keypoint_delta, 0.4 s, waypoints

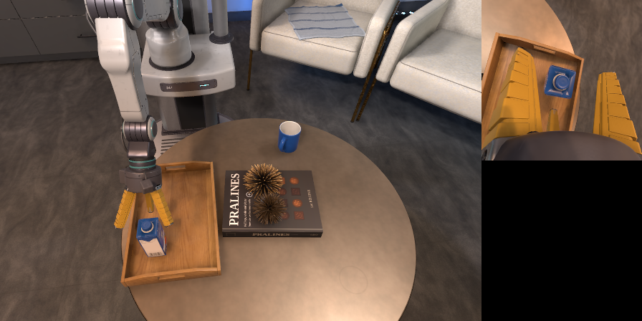R -250 680 387, -2 82 -58, -79 -36 -49, 101. Camera 1258, -1 75 66, 100 1 0

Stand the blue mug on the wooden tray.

R500496500500499500500499500
